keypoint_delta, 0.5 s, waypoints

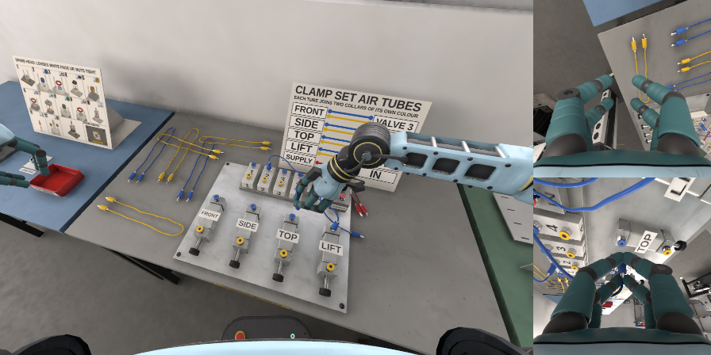R 96 462 280, -42 91 0, -1 0 -100, 0, tips 19 -3 132, 19 7 132, -19 6 132, -19 -5 132. L -552 376 304, 12 99 -8, 55 0 83, 25, tips 19 20 131, 19 -20 131, -19 -20 131, -19 20 131. Base. Head -1 52. Camera 610, 0 79 62, 100 0 0

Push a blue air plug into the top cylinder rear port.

R500505499499500500499500500t500514493i500478488m500478488r500522488 L500500500t500500500i500500501m500500501r500500501 B500500500
